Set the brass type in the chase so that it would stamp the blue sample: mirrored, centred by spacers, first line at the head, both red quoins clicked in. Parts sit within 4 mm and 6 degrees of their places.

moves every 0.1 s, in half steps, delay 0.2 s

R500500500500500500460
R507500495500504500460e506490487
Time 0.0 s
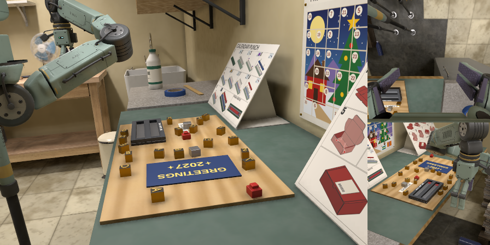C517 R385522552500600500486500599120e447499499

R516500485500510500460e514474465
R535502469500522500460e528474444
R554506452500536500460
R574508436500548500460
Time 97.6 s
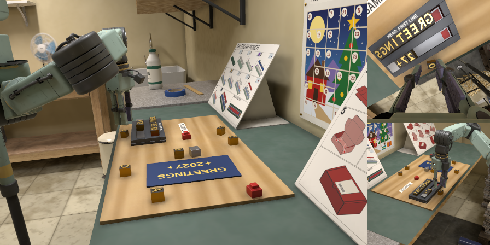C517 R449558485500600501466501406034e454507395

R497516496498492500500
R500504500500498500500
R500500500
hold
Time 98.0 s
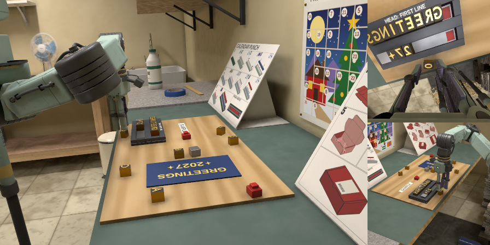C517 R447561484500600500484500401034e455511394

R500504500
R500514502
R498522502
R498522500
R500516500500498500488
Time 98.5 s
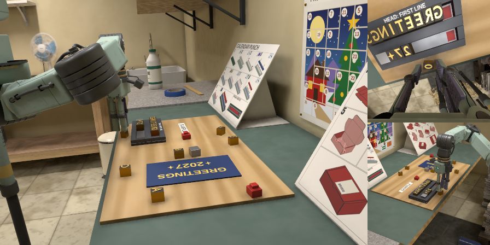C517 R447563484500600500484500401034e455512394

R500508500
hold
hold
hold
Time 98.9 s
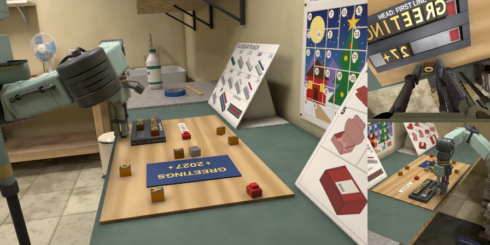C517 R447566484500600500484500401030e456513394

hold
R500494500500500500496
R500472500
R500454500500498500500e498486502
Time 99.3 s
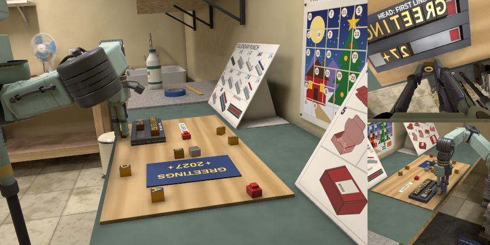C517 R447566484500600500485500401025e456513394

R504450499500488500500
R508460501500472500500
R515478503500450500500e501492504
R519492505500430500500e503498504
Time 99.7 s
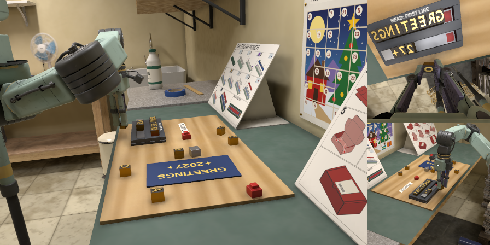C517 R447557484500600501491501400025e455511395

R523496504500414500500e500494502
R527498503500400500500e503500504
R527500503500396498500e501496504
R527500505502394500500e501498504
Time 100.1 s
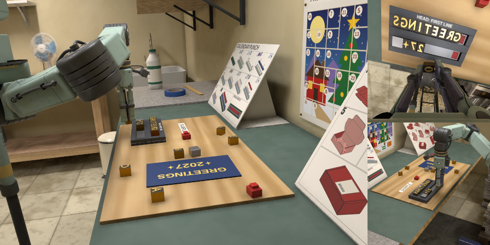C517 R452555485500600500545501411025e456510396

R527500505503396504500e503504504
R527502505503398508500e503500504
R521502504504416509500e503498508
R515502503502436510500e508504511
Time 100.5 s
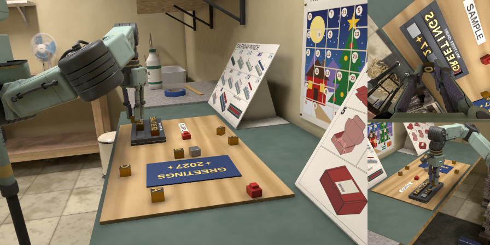C517 R458555486497600501595503469025e456510396

R510504500500458510500e506500509
R506510501499474508500e501488508
R501520508501488504500e503496508
R498526511e505504507
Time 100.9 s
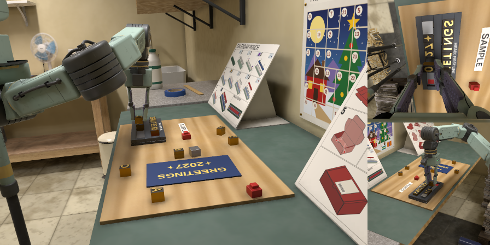C517 R461556486490600499599510508025e457510398

R499518506
hold
hold
hold
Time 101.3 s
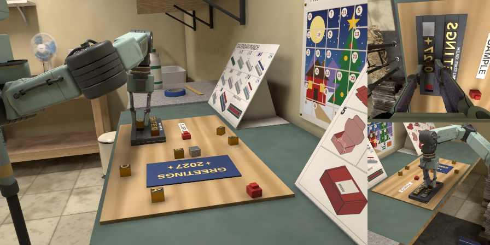C517 R461560488488599499598512514025e458510399

R500500502
R499502504
R499504506
R501508504
R502510502500500498500
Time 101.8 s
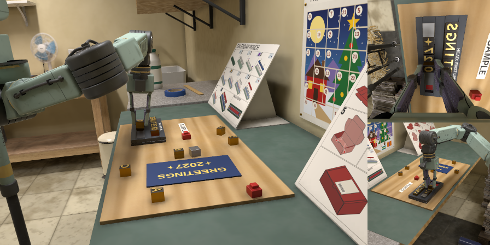C517 R461561489488599499598512514025e458510400

R498510500501500492500
R496510501501500486500
R496508501503500485500
R498508500502500487500
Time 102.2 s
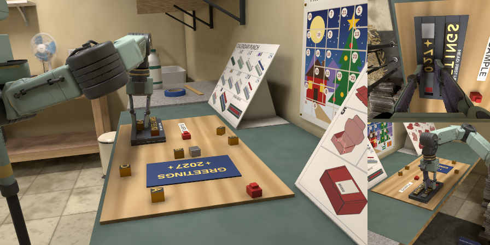C517 R461563489491600499599509514025e459511400

hold
R500500500500500498500
hold
R500500500
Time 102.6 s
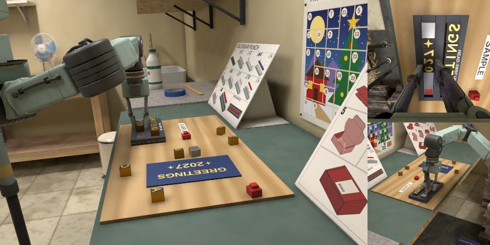C517 R460564489500600500599500514025e457509399

R500500500500500500510
R500500500500500500506
hold
hold
R500496500
